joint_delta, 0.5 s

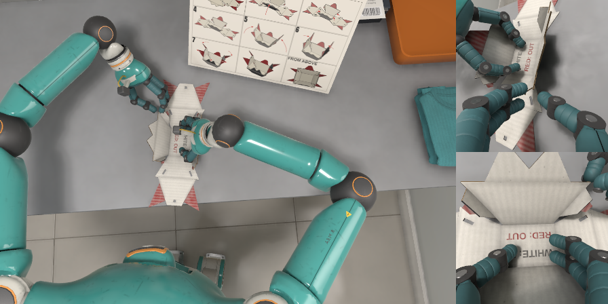R joints 81 54 -60 112 81 -61 70, 465 -9 841, 8 53 -84, 100 0 9, 40, tips 0 -27 145, 12 30 146, -12 30 145. L joints 100 41 -72 55 125 -92 -52, 544 67 881, -44 -45 -78, -17 89 -43, 14, tips 0 16 145, 12 -14 146, -12 -17 147. Torso joints 416. Base. Camera 242 -149 1772, 21 2 -98, 8 -100 0

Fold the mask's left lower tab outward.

R495496493495497500497503t500497501i500500500m500500501 L509486493475500495545499t500500500i500499500m500501500 B500500500
